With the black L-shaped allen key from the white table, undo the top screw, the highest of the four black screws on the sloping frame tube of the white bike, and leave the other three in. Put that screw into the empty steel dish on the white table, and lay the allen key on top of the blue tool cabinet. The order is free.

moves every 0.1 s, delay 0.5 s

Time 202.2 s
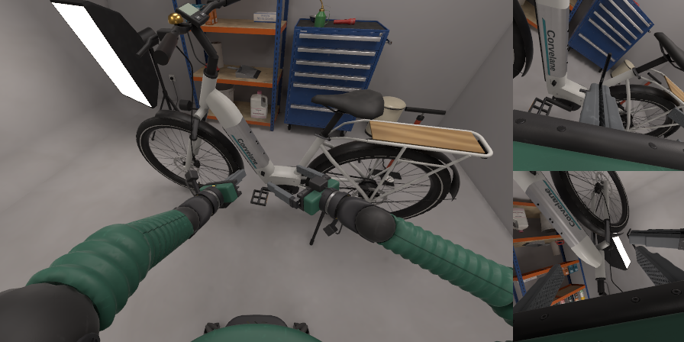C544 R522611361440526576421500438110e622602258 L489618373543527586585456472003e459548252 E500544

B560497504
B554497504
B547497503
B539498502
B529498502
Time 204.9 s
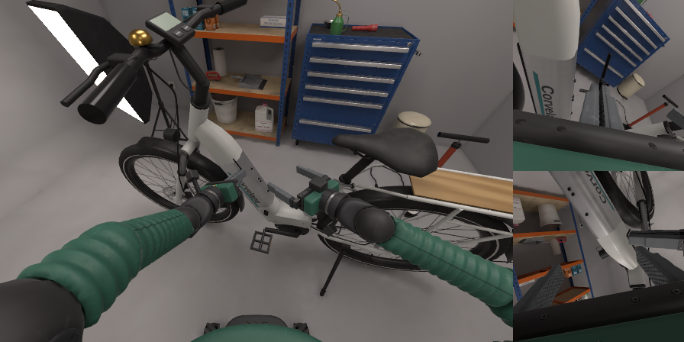C544 R522612362440524576421499438110e623603261 L490619374543527586585456472003e456548256 E500544

R501542515511496510500 L517516525
R502541514511496510500 L512514523
R502542514511496510500 L505511518
R502537513509496509500 L499507513
R500521507505498505500 L497503506
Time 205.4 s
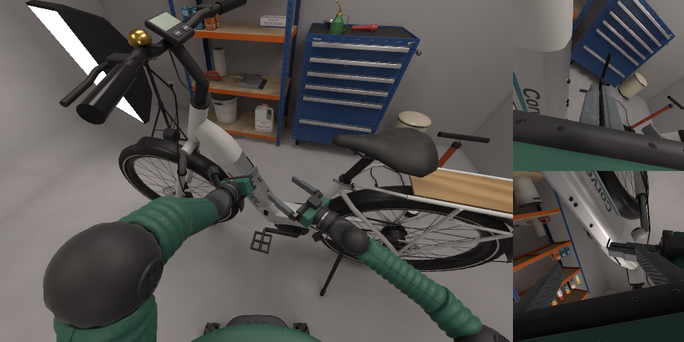C544 R522632369432500574426498432110e622643264 L499628386543527586585455472003e464554272 E500544

R500505501502499502500
R500497499
hold
hold
hold
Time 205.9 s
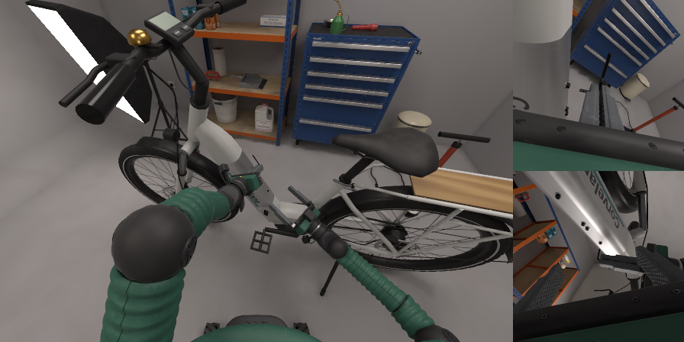C544 R523656377429473565433498426110e612664266 L504635398543527586585455472003e469561283 E500544

hold
L500497499
hold
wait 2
L498499500
L497500501
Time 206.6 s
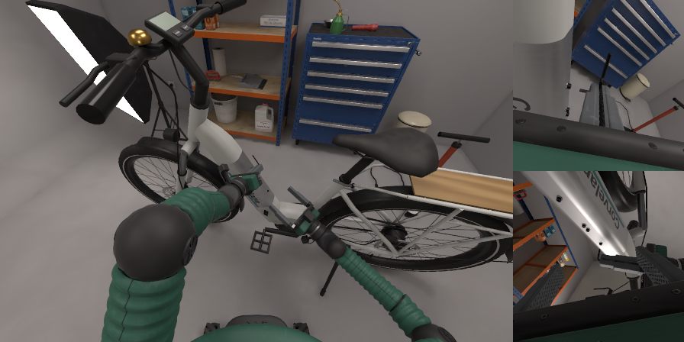C544 R524656378429472565433498426110e611665267 L504636398543527586585455472003e469562284 E500544

L496500501
L496500501
L496499501
L497499501
L498499500
hold
